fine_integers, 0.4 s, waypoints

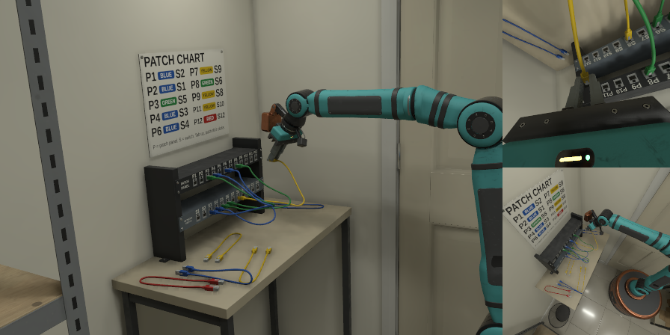R 815 -13 231, 57 -4 -82, 15 99 5, 13. Camera -175 1374 599, 60 -76 -23, -79 -61 -6
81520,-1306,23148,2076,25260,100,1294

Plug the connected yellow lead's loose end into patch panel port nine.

84282,6896,23495,-1268,25388,419,0
